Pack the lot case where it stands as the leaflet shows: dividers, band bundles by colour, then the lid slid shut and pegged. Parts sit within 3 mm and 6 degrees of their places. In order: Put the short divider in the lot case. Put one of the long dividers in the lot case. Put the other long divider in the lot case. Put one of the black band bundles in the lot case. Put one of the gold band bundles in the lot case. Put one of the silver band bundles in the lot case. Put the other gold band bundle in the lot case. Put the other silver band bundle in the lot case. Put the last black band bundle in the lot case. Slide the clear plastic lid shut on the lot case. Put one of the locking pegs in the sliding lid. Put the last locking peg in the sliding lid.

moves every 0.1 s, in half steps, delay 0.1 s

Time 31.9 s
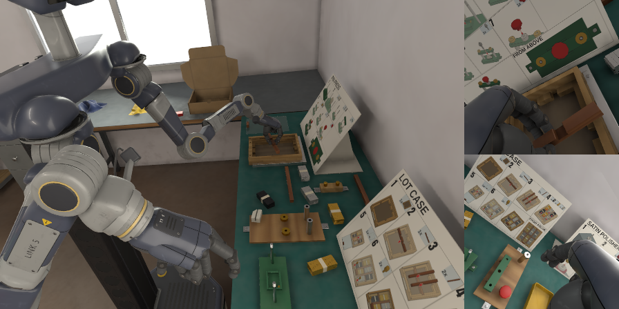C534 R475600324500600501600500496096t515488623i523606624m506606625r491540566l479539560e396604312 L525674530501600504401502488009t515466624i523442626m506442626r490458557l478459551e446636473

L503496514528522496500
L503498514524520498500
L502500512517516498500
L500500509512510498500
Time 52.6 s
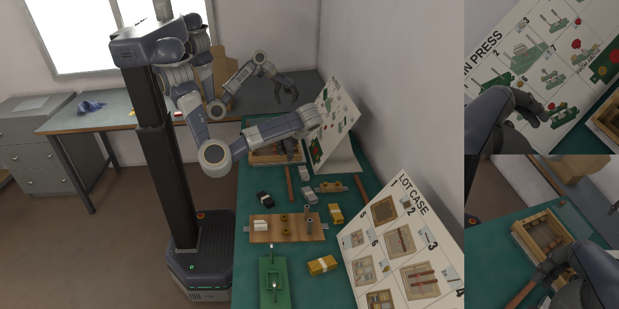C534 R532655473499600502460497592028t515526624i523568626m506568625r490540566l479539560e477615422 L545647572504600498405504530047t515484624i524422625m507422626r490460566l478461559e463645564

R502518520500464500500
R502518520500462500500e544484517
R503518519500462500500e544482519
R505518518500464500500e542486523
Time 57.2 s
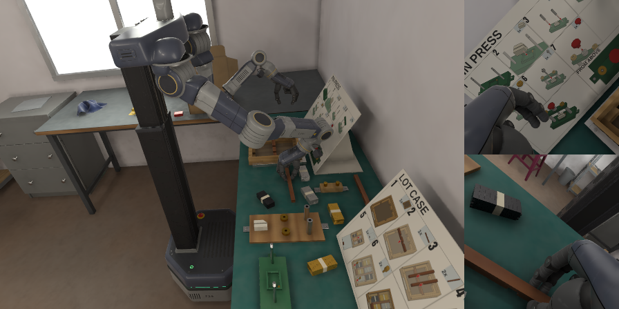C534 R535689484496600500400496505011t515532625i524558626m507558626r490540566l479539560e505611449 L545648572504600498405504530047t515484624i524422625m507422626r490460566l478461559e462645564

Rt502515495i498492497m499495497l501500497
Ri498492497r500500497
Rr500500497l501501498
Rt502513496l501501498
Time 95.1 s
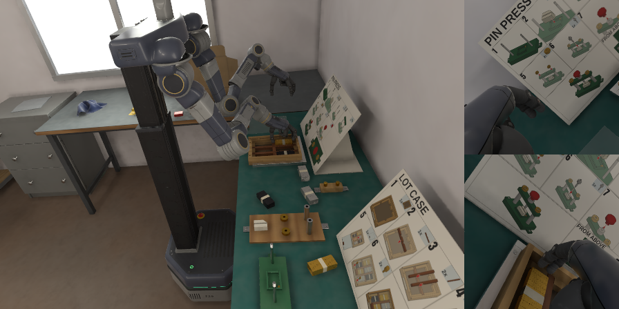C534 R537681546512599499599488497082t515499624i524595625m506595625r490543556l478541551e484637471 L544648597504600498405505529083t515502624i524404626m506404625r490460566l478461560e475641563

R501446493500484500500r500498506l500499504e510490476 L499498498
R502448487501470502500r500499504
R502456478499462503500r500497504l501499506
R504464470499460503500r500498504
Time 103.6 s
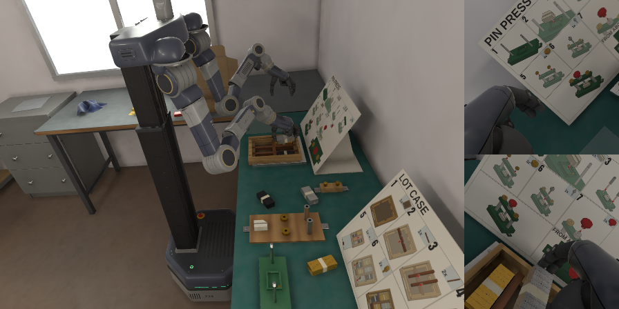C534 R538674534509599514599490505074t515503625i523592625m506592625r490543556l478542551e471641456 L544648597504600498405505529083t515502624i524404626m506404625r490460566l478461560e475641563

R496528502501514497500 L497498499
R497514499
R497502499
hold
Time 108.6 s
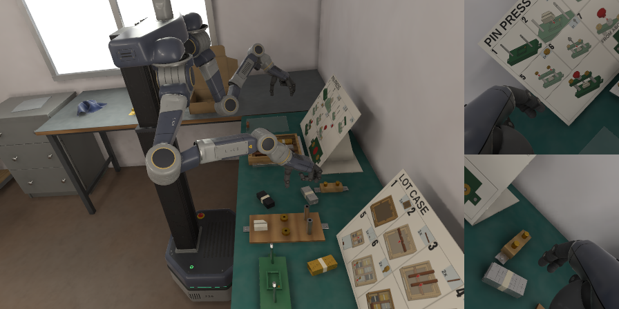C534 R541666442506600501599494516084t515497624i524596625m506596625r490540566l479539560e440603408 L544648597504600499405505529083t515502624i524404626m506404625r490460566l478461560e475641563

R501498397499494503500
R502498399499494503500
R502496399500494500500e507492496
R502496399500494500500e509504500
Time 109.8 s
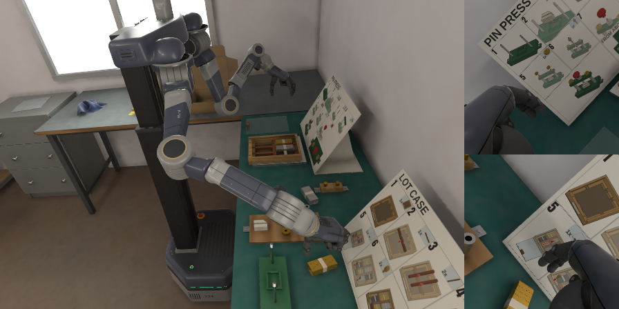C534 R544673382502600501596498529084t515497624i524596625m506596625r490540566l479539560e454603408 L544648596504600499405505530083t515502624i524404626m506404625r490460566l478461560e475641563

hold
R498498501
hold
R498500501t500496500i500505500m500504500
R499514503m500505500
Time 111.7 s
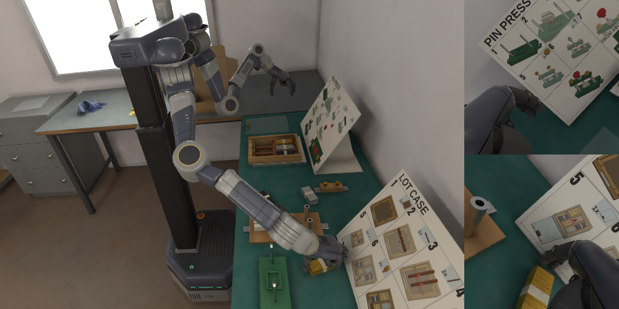C534 R544687382502600501596498529093t514493624i524601625m506601625r490540566l479539560e460610412 L544648597504600499405505529083t515502624i524404626m506404625r490460566l478461560e475641563

hold
Rt501505500i500495500m500495500
hold
Rt500505500i500496500m500495500
Rt500505500i500496500m500495500
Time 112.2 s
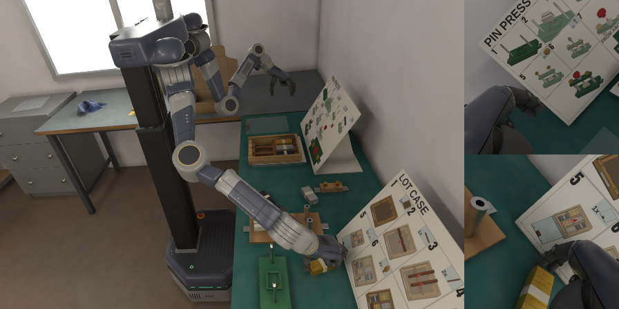C534 R544687382502600501596498529083t515498624i524596626m506596625r490540566l479539560e460610412 L544648597504600499405505529083t515502624i524404626m506404625r490460566l478461560e475641563

Rt500505500i500496500m500495500
Rt500505500i500496500m500495500
Rt500501500i500501500m501500500
Rt500509501i500497501m500496500r500500499l500500499
Rt500517501i499493501m500493500r500500497l501500497
Rt501522499i499490500m500489499
Rt501521499r500500497l501501497
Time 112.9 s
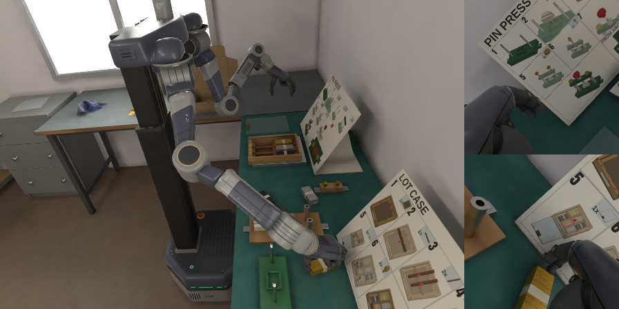C534 R544687382502600501596498529074t515503625i524592626m506592625r490540564l479539558e460610412 L544648597504600499405505529083t515502624i524404626m506404625r490460566l478461560e475641563

Rr500500497l501500497
Rr500500497l500500498
R499496503r500500497l500500498
hold
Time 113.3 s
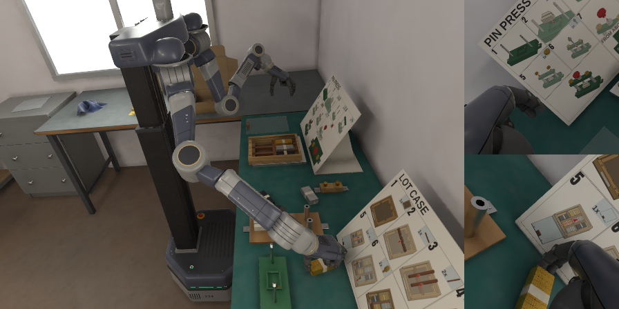C534 R544687382501600501596499529074t515503625i524592625m506592625r490540560l479539554e460609412 L544648597504600499405505529083t515502624i524404626m506404625r490460566l478461560e475641563

Rr500501497l500501498
hold
R499496503
Rr499501498l500501499
R499496503
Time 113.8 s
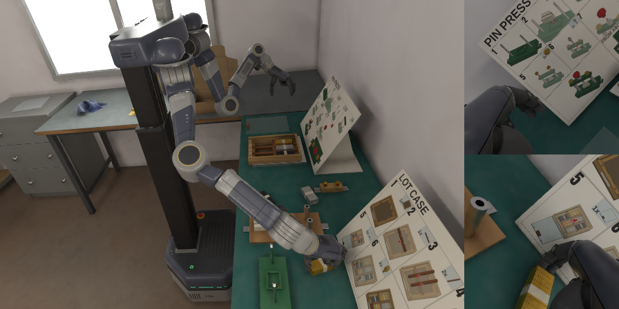C534 R544687382501600501596499529074t515503625i524592625m506592625r490542556l478541551e460609412 L544648597504600499405505529083t515502624i524404626m506404625r490460566l478461560e475641563

hold
Rr500502499l500501499
R499492503
R499470503
R496444502e476472481
R496414502500502500500e470456473
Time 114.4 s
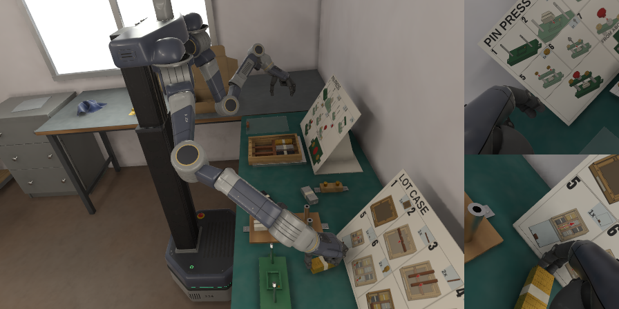C534 R544682382502600501596498529074t515503625i524592625m506592625r490543556l478542551e457607410 L544648596504600499405505529083t515502624i524404626m506404625r490460566l478461560e475641563

R496392505501504502500e467448472
R495386516501506502500e463444474
R492398536504506503500e462448480
R486428567504506503500e457460487
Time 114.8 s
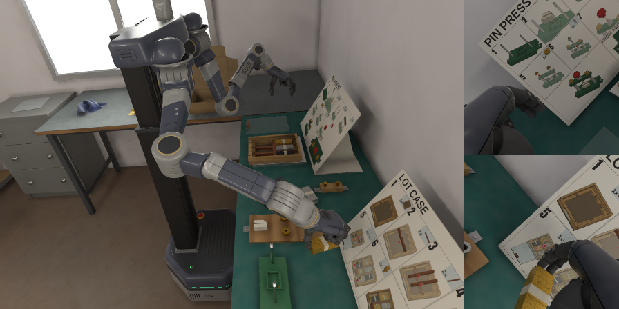C534 R544659386500600502597499525074t515503625i524592625m506592625r490543556l478542551e448595404 L544648597504600499405505529083t515502624i524404626m506404625r490460566l478461560e475641563

R482458592504506503500e449470494
R479480607503506501500e457478496
R479490612501506502500e467480498
R480496613503506501500e478480498
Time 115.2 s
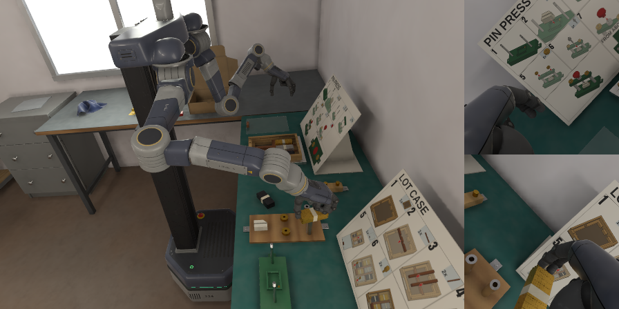C534 R539654407499600502598501521074t515503625i524592625m506592625r490543556l478542551e438590403 L544648597504600499405505529083t515502624i524404626m506404625r490460566l478461560e476641563

R479496612503506501500e487480498
R479496612504504503500e498480496
R479496612504504503500
R479496612504506503500
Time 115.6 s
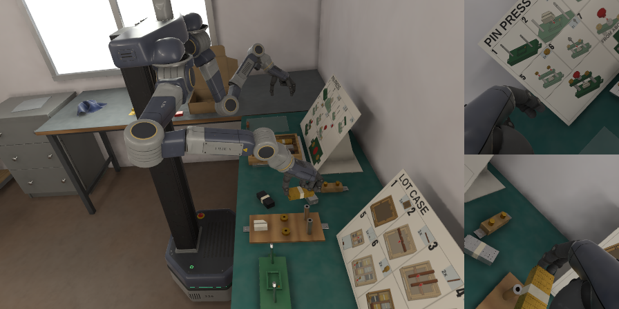C534 R535654431498600504598502517074t515503625i524592625m506592625r490543556l478542551e437586403 L544648597504600499405505529083t515502624i524404626m506404625r490460566l478461560e475641563

R479496612504506503500
R478496610503506501500
R479496609503506501500
R479496609503506501500
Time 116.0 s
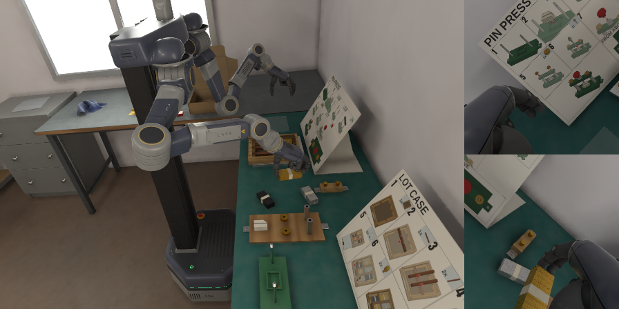C534 R530654455497600506599502513074t515503625i524592625m506592625r490543556l478542551e441592404 L544648597504600499405505529083t515502624i524404626m506404625r490460566l478461560e475641563

R479496612503504501500e552554517
R479498612501504502500t500520500i500491501e564558522
R479498609502506504500e574562531
R479496609504506503500e579562541
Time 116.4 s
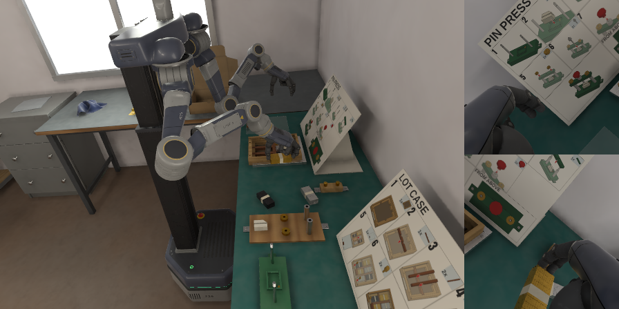C534 R525654479495600508600504509074t515503625i524592626m506592625r490543556l478542551e454606409 L544648597504600499405505529083t515502624i524404626m506404625r490460566l478461560e475641563

R478496610503506501500e585560552
R478498610e590560565
R478498610501504502500e589558577
R479496609503506501500e585554590
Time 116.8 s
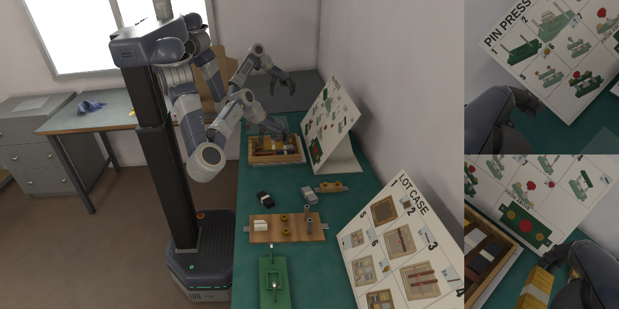C534 R521654503495599510600505505074t515503625i524592626m506592625r490543556l478542551e472619423 L544648597504600499405505529083t515502624i524404626m506404625r490460566l478461560e475641563

R479498609503506501500e577548599
R479502609503504501500e567542607
R478510605503504501500e554532603
R480540588503506501500e526528581
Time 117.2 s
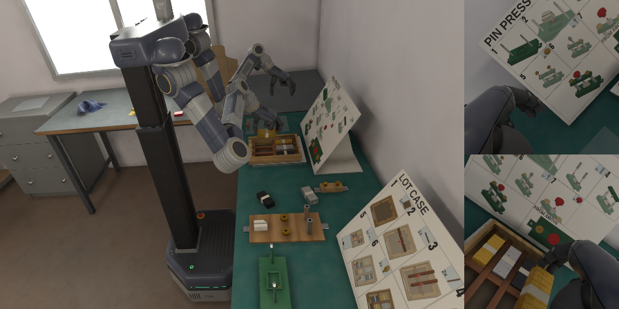C534 R516656526494599512600506501074t515503625i524592626m506592625r490543556l478542551e487628445 L544648597504600499405505529083t515502624i524404626m506404625r490460566l478461560e475641563

R483568566504506503500e499526553
R490586535504504503500e481522519
R495586512503504501500e473516496
R499568498e476510490
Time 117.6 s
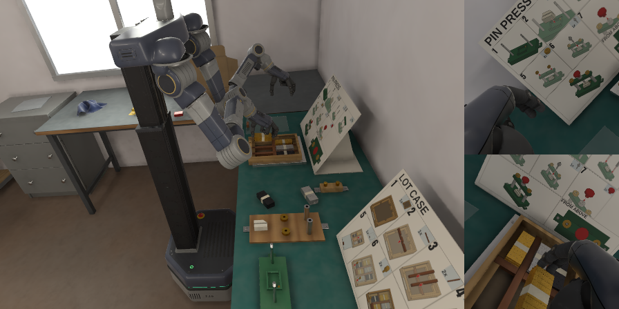C534 R514673536493599513600507496074t515503625i524592626m506592625r490543556l478542551e484633452 L544648597504600498405505529083t515502624i524404626m506404625r490460566l478461560e475641563

R499544498502502499500t502520499m499490499e486504492
R499520498
R497504499
hold
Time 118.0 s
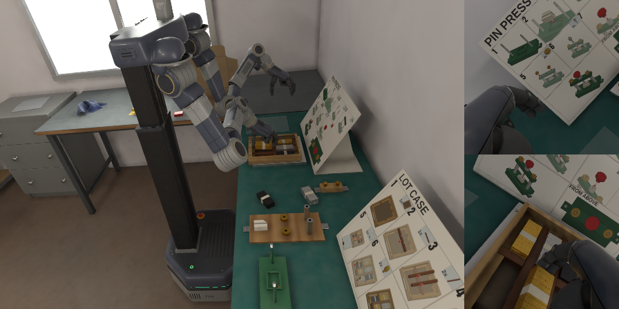C534 R514680535494599514600507496074t516503625i524592626m506592625r490543556l478542551e482634451 L544648597504600499405505529083t515502624i524404626m506404625r490460566l478461560e475641563

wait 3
R497498499
R498500496
hold
hold
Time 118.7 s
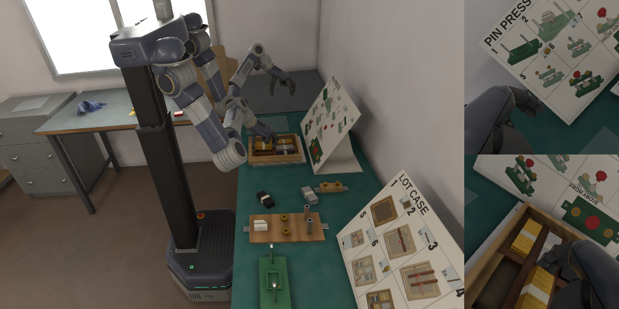C534 R514680535494599514600507496074t516503625i524592626m506592625r490543556l478542551e482634451 L544648597504600498405505529083t515502624i524404626m506404625r490460566l478461560e475641563

hold
R497500499502498499500
R496504497501498497500
R496506497
R497506499
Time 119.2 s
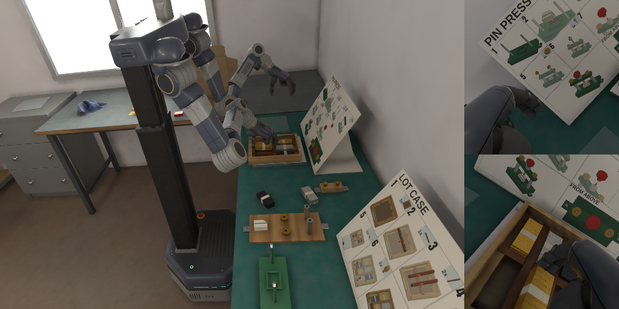C534 R514681535494599514600506497074t516503625i524592626m506592625r490543556l478542551e481634450 L544648597504600498405505529083t515502624i524404626m506404625r490460566l478461560e475641563

R498502496
R499498494t500520499
R499500498493498499500
R499504503487498500500
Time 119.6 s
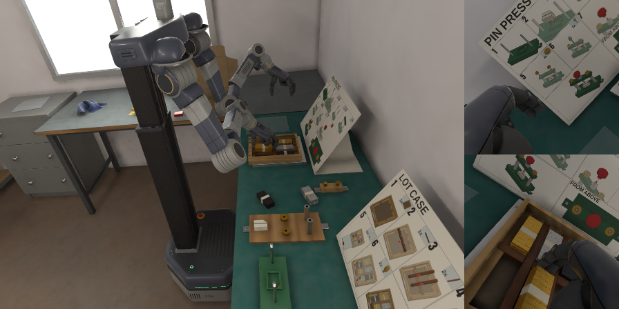C534 R514682534495599514600506497074t515503625i524592626m506592625r490543556l478542551e481634450 L544648597504600499405505529083t515502624i524404626m506404625r490460566l478461560e475641563

R501504506485498501500
R501504506487498500500
R497504506489500492500
R495506503492500489500
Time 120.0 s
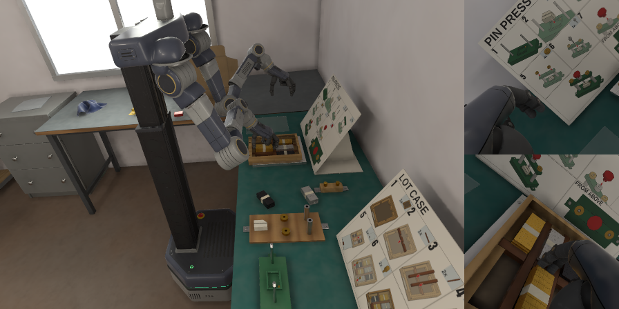C534 R515684535494600503600506497074t515503625i524592626m506592625r490543556l478542551e484635456 L544648597504600499405505529083t515502624i524404626m506404625r490460566l478461560e475641563

R494504501495500491500
hold
hold
hold
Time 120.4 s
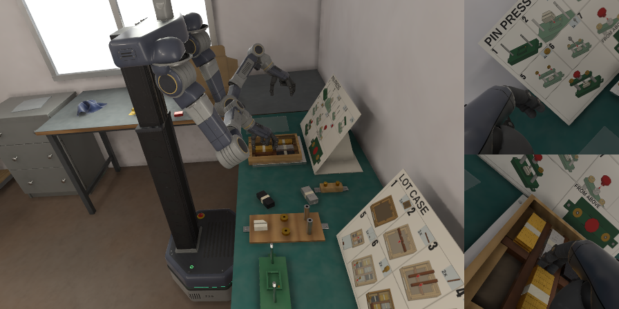C534 R514685535500600500600500497074t515503625i524592626m506592625r490543556l478542551e484635457 L544648597504600499405505529083t515502624i524404626m506404625r490460566l478461560e475641563

R499498498502500499500t500510500i500495500m500495500
Rt500501500i500499500m500499500
R497496499t500499500i500502500m500502500
R498490501t500498500i500503500m500503500
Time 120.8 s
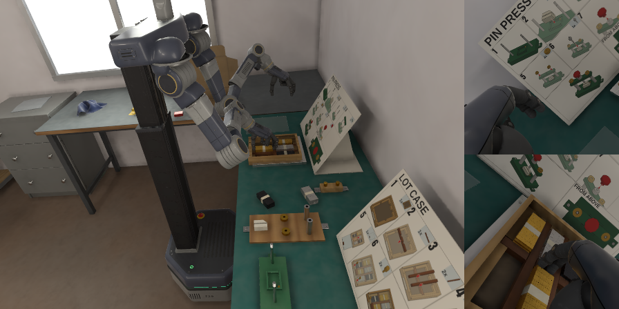C534 R514685535500600501600500497077t515501624i524593626m506593625r490543556l478542551e483635457 L544648597504600498405505529083t515502624i524404626m506404625r490460566l478461560e475641563

R498476501t500497500i500503500m500503500
R497458499t500496500i500501500r500499502l500499501
R497438499r500498504l500498504e521490505
R499426498r500497505l501497504e525486509
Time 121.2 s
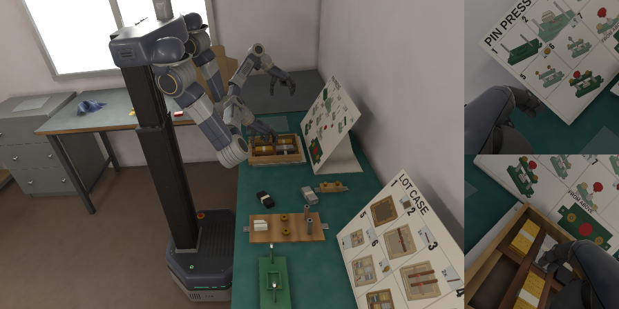C534 R514676535500600501600500497083t515498624i524596626m506596625r490542558l478541552e486634457 L544648597504600498405505529083t515502624i524404626m506404625r490460566l478461560e475641563

R497436499i500501500r500499506l501499505
R498456501
R498478501r500500504l500500503
hold
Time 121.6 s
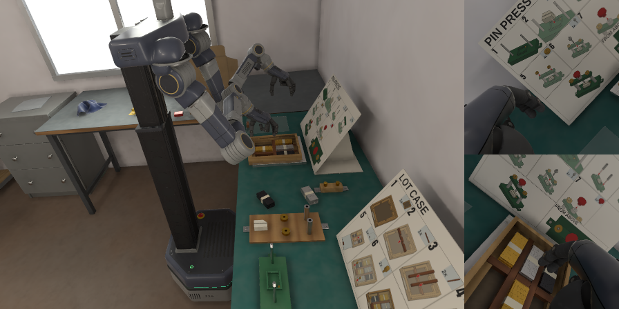C534 R514666535500600501600500497084t515497624i524597626m506596625r490541564l478540557e488632459 L544648597504600498405505529083t515502624i524404626m506404625r490460566l478461560e475641563

Rr500500502l500500502
Rr500500501
B499500500
B491500500
B476499500
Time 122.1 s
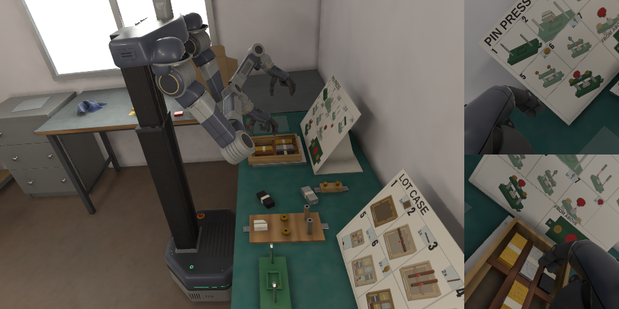C534 R514666535500600501600500497084t515497624i524597626m506596625r490540566l478539559e487632459 L543648597504600499405504529083t515502624i524404626m506404625r490460566l478461560e474641563

B461499500
B453499499
B453499499
B462499499
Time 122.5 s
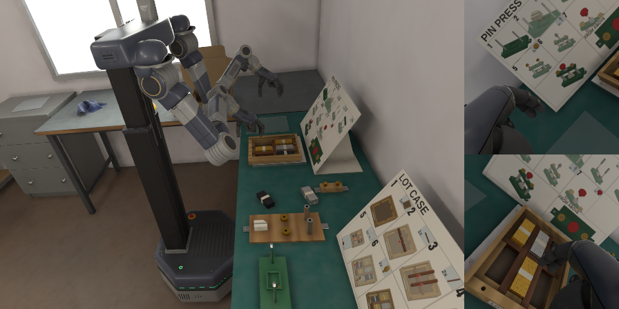C534 R493665536501600501600499497084t515497624i524597626m506596625r490540566l478540559e468633459 L522647597505600499405505530083t515502624i524404626m506404625r490460566l478461560e455641564

B478500500
R514504497499500503500
hold
hold
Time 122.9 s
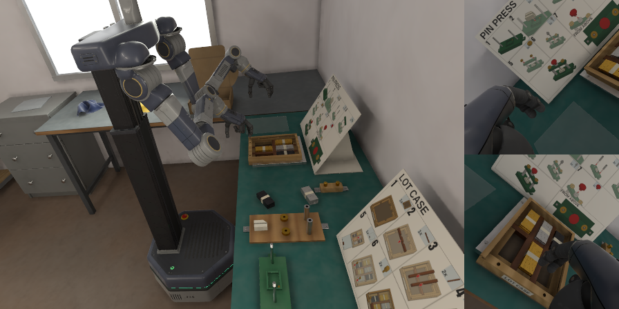C534 R489666535500600500600500497084t515497624i524597626m506596625r490540566l478540559e463632459 L519648597504600498405505530083t515502624i524404626m506404625r490460566l478461560e450641564

hold
hold
hold
hold
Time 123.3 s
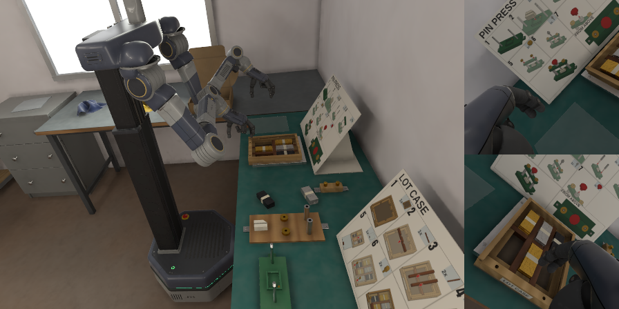C534 R488665535500600500600500497084t515497624i524597626m506596625r490540566l478539559e463632460 L518647597505600499405505530083t515502624i524404626m506404625r490460566l478461560e450641564

hold
hold
hold
R513498474500510500500t500496500i500504500m500505500
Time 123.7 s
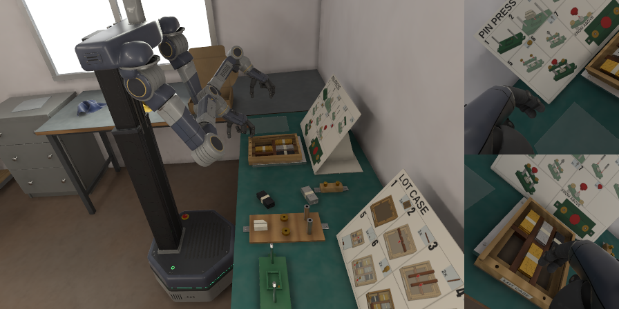C534 R489666535500600500600500497084t515497624i524597626m506596625r490540566l478540559e463632459 L519648597504600498405505530083t515502624i524404626m506404625r490460566l478461560e450641564

R533498448500522500500
R551500427500530500500t500497500
R562500417499536498500e485494460
R566500412499538498500e487492464
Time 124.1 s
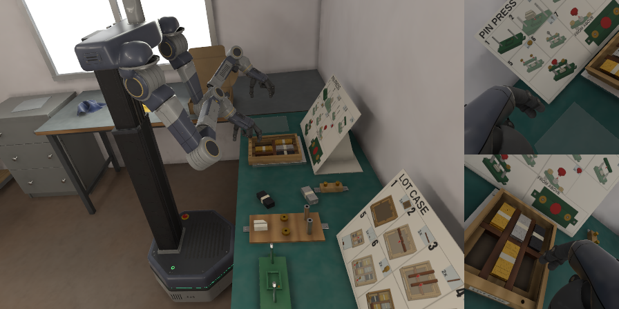C534 R500666521500600500597500476093t515493624i524601626m506601625r490540566l478540559e459632452 L519648597504600498405505530083t515502624i524404626m506404625r490460566l478461560e450641564

R565498410499540498500e488494470
R565498410499540498500e491494475
R565498410499538498500e496492480
R563498411499538498500e502492483
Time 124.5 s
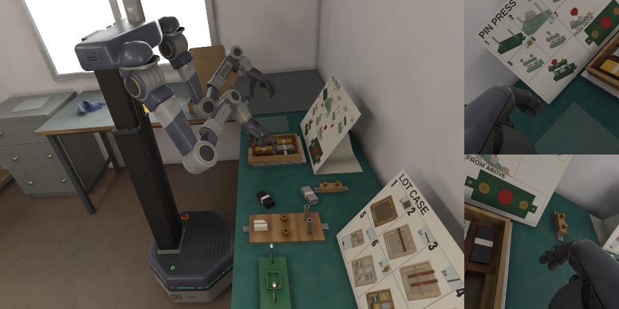C534 R515666502500600500586500449093t515493624i524601626m506601625r490540566l478540559e457631446 L519648597504600498405505530083t515502624i524404626m506404625r490460566l478461560e450641564

R564498413500538500500e509490488
R566498412499538498500e514486492
R566498412499538498500e519482494
R563498411497538499500e525480496
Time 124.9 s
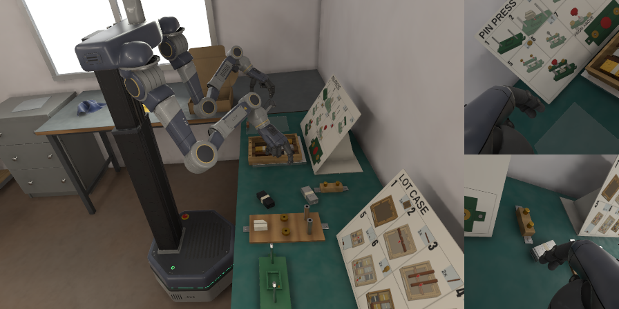C534 R530666482500600500567499426093t515493624i524601626m506601625r490540566l478540559e460628444 L519648597504600499405505530083t515502624i524404626m506404625r490460566l478461560e450641564

R564498413499538498500e530476500
R564498413499538498500e533472502
R563502416499538498500e538470507
R551518431499536498500e537476514
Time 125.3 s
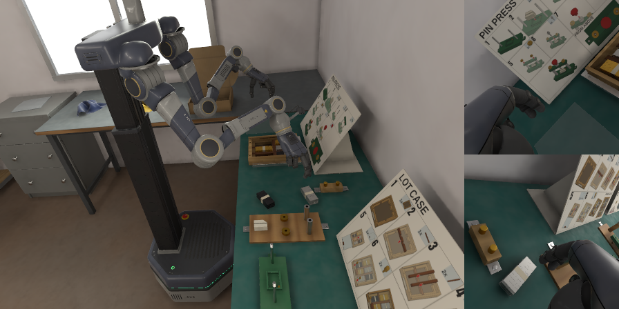C534 R544666463500600499543499410092t515493624i524601626m506601625r490540566l478540559e467622444 L519648597504600499405505530083t515502624i524404626m506404625r490460566l478461560e450641564

R536532449499534498500
R519538472499524498500
R506534490497514499500
R499520498
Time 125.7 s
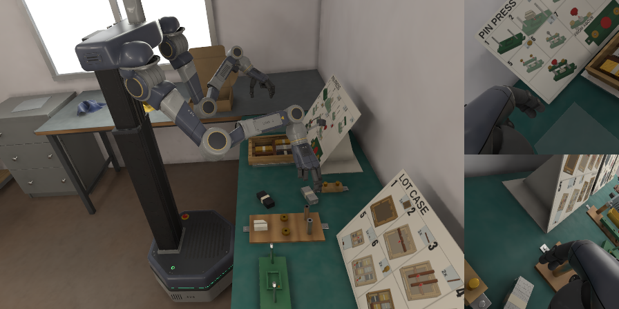C534 R550674456500600498525498403092t515493624i524601626m506601625r490540566l478540559e472620449 L519648597504600499405505530083t515502624i524404626m506404625r490460566l478461560e450641564

R497506499
hold
hold
R498514501
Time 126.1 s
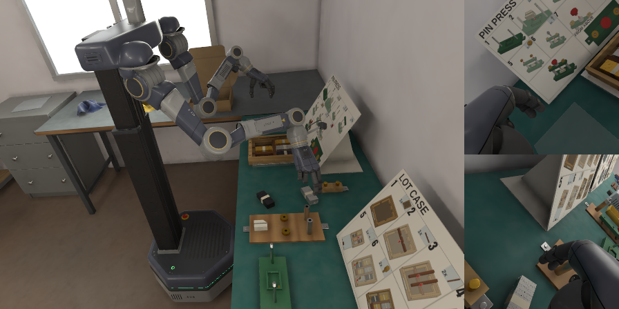C534 R550675455500600498525498403092t515493624i524601626m506601625r490540566l478540559e472620449 L519648597504600499405505530083t515502624i524404626m506404625r490460566l478461560e450641564

R499530503
R497542504
R498544501502500499500
R498538501
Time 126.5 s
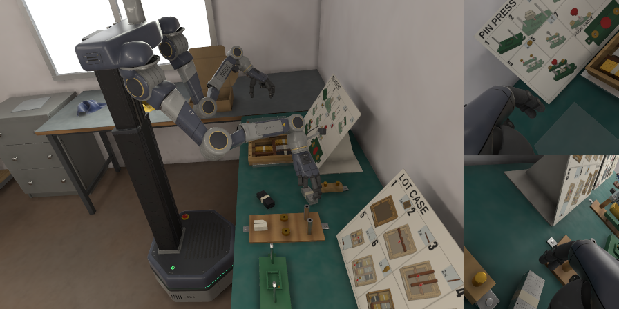C534 R550683456500600498525498403092t515493624i524601626m506601625r490540566l478540559e471622451 L519648597504600499405505530083t515502624i524404626m506404625r490460566l478461560e450641564

R498528501
hold
R498502501
hold
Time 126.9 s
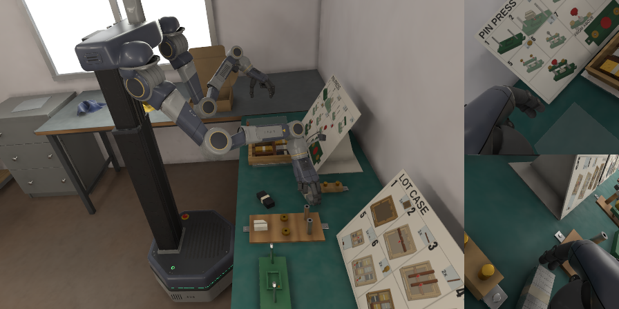C534 R550687456501600499525499403092t515493624i524601626m506601625r490540566l478540559e471623453 L519648597504600499405505530083t515502624i524404626m506404625r490460566l478461560e450641564

hold
Rt500504500i500496500m500496500
Rt500505500m500495500
Rt500504500i500496500m500495500
Rt500504500i500496500m500495500
Rt500504500i500496500m500495500
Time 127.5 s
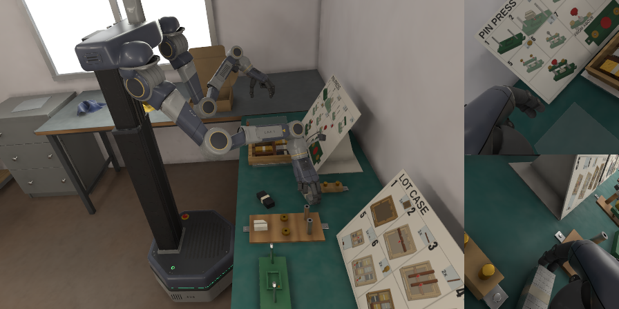C534 R550687456501600499525499403082t515498625i524596626m506595625r490540566l478540559e471623453 L519648597504600499405505530083t515502624i524404626m506404625r490460566l478461560e450641564

Rt500504500i500496500m500495500
Rt500504500i500501500m501500500
Ri500499500m500498500
Rt500511501i499495501m500494500r500500498l501500498
Rt501519500i499491500m500490499r500500497
Rt501520500i499490501m500489499r500500497l501500497
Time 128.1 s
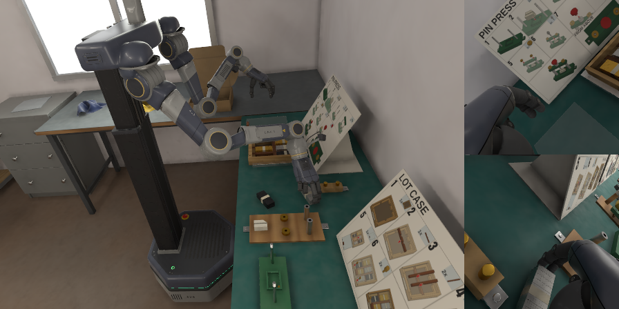C534 R550687456501600499525499403075t515503625i524593626m506593625r490540565l479540558e471623453 L519648597504600499405505530083t515502624i524404626m506404625r490460566l478461560e450641564

Rt501520499m500488499r500500497
Rt501521499i499490500r500500497l500500498
Rr500500497l500500498
Rr500500497l500501498
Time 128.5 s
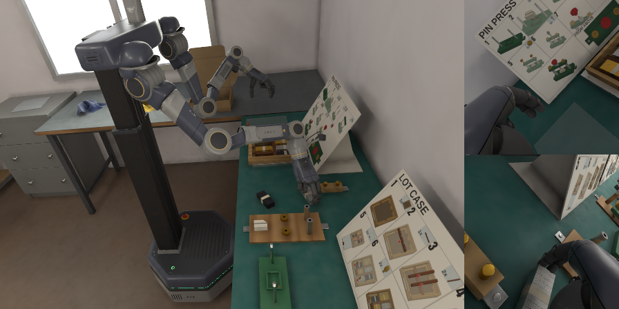C534 R550687456501600499525499403074t515503625i524592625m506592625r490540560l479540555e471623453 L519648597504600499405505530083t515502624i524404626m506404625r490460566l478461560e450641564

R497494499
R497472499r500501497l500501498
R496446502500498500500e504488482
R494424506501484497500e494490467
